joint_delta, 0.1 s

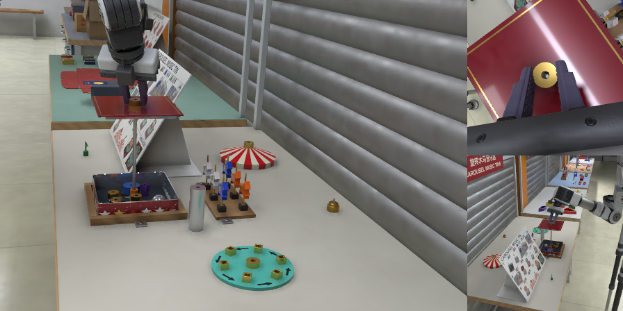R joints -37 115 95 124 86 102 27, 643 -58 243, 19 51 -84, 93 -36 0, 25. Torso joints 677. Base. Camera 496 -1214 509, 29 90 -31, 96 -28 7

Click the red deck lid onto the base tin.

R506489519504516491490475 B500500500
